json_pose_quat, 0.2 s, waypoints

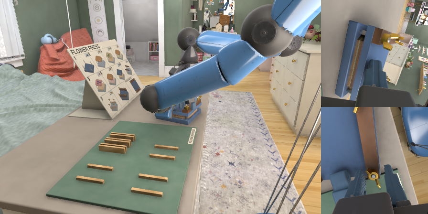R 461 -93 73, 0 0 -100, -98 19 0, 34. L 520 -104 59, -4 -90 -43, -2 -43 90, 0. Base. Camera 354 680 362, 24 -90 -36, -97 -25 -2
{"right": {"position": [0.461, -0.093, 0.073], "rotation": [0.001, -0.638, 0.770, 0.000], "gripper": 0.034}, "left": {"position": [0.520, -0.104, 0.059], "rotation": [0.533, 0.846, -0.021, -0.010], "gripper": 0.000}, "base": [0.000, 0.000, 0.000]}

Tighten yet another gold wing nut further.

{"right": {"position": [0.464, -0.093, 0.071], "rotation": [0.001, -0.639, 0.769, -0.001], "gripper": 0.038}, "left": {"position": [0.518, -0.104, 0.043], "rotation": [0.517, 0.856, -0.017, -0.009]}}
